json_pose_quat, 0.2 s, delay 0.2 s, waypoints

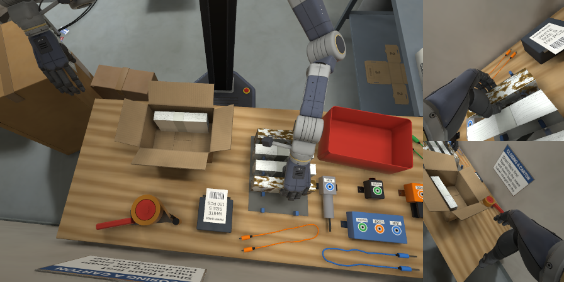R 404 -416 326, 0 0 -100, 90 43 0, 96, tips 15 -12 123, 21 106 124, 4 106 125, -13 107 122, -28 104 102. L 679 258 124, 0 0 -100, -100 2 0, 37, tips 15 -21 124, 21 -73 125, 4 -73 125, -12 -73 121, -28 -72 109. Base. Camera 811 64 926, -32 -7 -94, -6 100 -5
{"right": {"position": [0.404, -0.416, 0.326], "rotation": [0.001, -0.536, -0.844, 0.001], "gripper": 0.096, "thumb": [0.015, -0.012, 0.123], "index": [0.021, 0.106, 0.124], "middle": [0.004, 0.106, 0.125], "ring": [-0.013, 0.107, 0.122], "little": [-0.028, 0.104, 0.102]}, "left": {"position": [0.679, 0.258, 0.124], "rotation": [0.001, 0.701, -0.713, 0.000], "gripper": 0.037, "thumb": [0.015, -0.021, 0.124], "index": [0.021, -0.073, 0.125], "middle": [0.004, -0.073, 0.125], "ring": [-0.012, -0.073, 0.121], "little": [-0.028, -0.072, 0.109]}, "base": [0.000, 0.000, 0.000]}

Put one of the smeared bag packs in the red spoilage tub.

{"right": {"position": [0.404, -0.417, 0.326]}, "left": {"position": [0.679, 0.258, 0.121], "rotation": [0.000, 0.701, -0.713, 0.001], "gripper": 0.033, "thumb": [0.015, -0.022, 0.124], "index": [0.021, -0.071, 0.125], "middle": [0.004, -0.070, 0.125], "ring": [-0.012, -0.071, 0.121], "little": [-0.027, -0.067, 0.109]}}
